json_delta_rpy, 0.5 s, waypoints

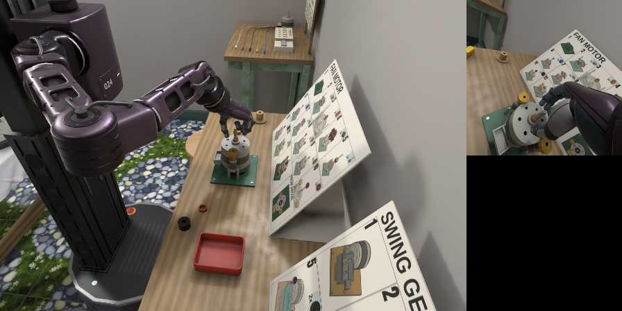R 472 -80 135, -2 6 -100, 88 48 1, 34, tips 13 16 105, 20 62 105, 6 62 105, -8 34 56, -18 33 50. Base. Camera 542 -719 578, -9 77 -63, 99 12 0

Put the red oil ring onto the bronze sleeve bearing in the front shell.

{"arm": {"position": {"x": -1.0, "y": -0.2, "z": 53.8}, "rotation": {"roll": 0.0, "pitch": 0.1, "yaw": 0.0}, "thumb": {"thumb_x": 0.2, "thumb_y": -0.4, "thumb_z": 0.0}, "index": {"index_x": 0.0, "index_y": 0.3, "index_z": 0.0}, "middle": {"middle_x": 0.0, "middle_y": 0.3, "middle_z": 0.0}, "little": {"little_x": -0.2, "little_y": 0.1, "little_z": -0.4}}}
